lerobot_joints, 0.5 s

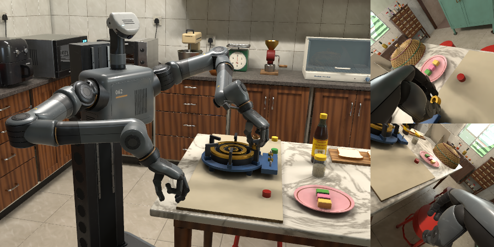R joints 32 78 -31 116 85 -56 -4, 563 -250 124, 0 0 -100, 71 70 0, 30, tips 17 23 123, 26 70 125, 6 70 124, -13 40 66. L joints 94 85 -100 127 57 -58 82, 580 224 166, 0 0 -100, -99 -13 1, 10, tips 16 -30 123, 25 -59 124, 6 -54 124, -13 -42 57. Torso joints 560. Base. Camera 1270 -1042 681, -61 74 -29, 77 64 2
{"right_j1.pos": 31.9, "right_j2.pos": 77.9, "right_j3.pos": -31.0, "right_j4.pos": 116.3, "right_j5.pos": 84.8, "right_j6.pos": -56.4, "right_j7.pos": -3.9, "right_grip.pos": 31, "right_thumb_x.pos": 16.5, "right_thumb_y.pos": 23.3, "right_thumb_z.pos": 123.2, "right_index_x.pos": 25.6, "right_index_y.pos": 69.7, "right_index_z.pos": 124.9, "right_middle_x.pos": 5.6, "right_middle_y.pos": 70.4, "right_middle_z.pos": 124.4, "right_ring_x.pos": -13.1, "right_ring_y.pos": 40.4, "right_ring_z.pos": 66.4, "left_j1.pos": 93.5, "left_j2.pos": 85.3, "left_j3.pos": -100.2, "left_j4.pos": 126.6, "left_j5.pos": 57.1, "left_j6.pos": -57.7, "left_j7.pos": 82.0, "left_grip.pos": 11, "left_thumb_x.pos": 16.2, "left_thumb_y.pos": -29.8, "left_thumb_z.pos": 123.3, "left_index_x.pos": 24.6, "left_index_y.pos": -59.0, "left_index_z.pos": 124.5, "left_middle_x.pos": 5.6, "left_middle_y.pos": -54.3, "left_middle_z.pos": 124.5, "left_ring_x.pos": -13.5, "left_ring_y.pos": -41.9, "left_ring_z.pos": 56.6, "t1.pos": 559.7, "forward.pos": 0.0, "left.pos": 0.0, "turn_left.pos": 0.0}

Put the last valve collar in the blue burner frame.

{"right_j1.pos": 31.8, "right_j2.pos": 77.9, "right_j3.pos": -31.0, "right_j4.pos": 116.2, "right_j5.pos": 84.8, "right_j6.pos": -56.4, "right_j7.pos": -3.9, "right_grip.pos": 32, "right_thumb_x.pos": 16.5, "right_thumb_y.pos": 23.3, "right_thumb_z.pos": 123.2, "right_index_x.pos": 25.6, "right_index_y.pos": 69.6, "right_index_z.pos": 124.9, "right_middle_x.pos": 5.6, "right_middle_y.pos": 70.3, "right_middle_z.pos": 124.4, "right_ring_x.pos": -13.3, "right_ring_y.pos": 40.4, "right_ring_z.pos": 66.5, "left_j1.pos": 84.9, "left_j2.pos": 90.3, "left_j3.pos": -102.0, "left_j4.pos": 118.6, "left_j5.pos": 53.6, "left_j6.pos": -45.6, "left_j7.pos": 73.7, "left_grip.pos": 0, "left_thumb_x.pos": 20.7, "left_thumb_y.pos": -65.2, "left_thumb_z.pos": 107.6, "left_index_x.pos": 22.6, "left_index_y.pos": -39.1, "left_index_z.pos": 115.6, "left_middle_x.pos": 5.6, "left_middle_y.pos": -36.9, "left_middle_z.pos": 114.2, "left_ring_x.pos": -13.3, "left_ring_y.pos": -41.7, "left_ring_z.pos": 56.6, "t1.pos": 559.6, "forward.pos": 0.0, "left.pos": 0.0, "turn_left.pos": 0.0}
